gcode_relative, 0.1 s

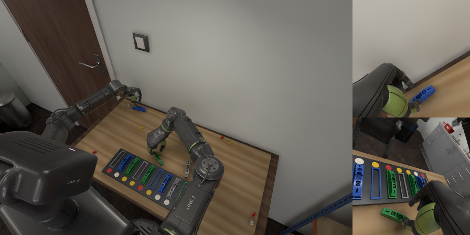R 414 95 92, -2 5 -100, -89 45 4, 16, tips 15 25 124, 15 68 126, 7 44 74, -10 40 66, -21 39 59. L 607 411 94, 5 1 -100, -98 -21 -5, 15, tips 15 -26 124, 15 -68 126, 7 -43 74, -10 -40 66, -21 -39 60. Base. Camera 78 -280 883, 53 40 -74, 59 -80 -1

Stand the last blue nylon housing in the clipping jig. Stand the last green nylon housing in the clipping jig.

T1 G91 G1 X0.9 Y1.0 Z-6.2 A-0.1 B0.1 C1.2 S14.9
T2 G91 G1 X4.1 Y3.8 Z-5.5 A-0.2 B-0.3 C2.4 S15.3
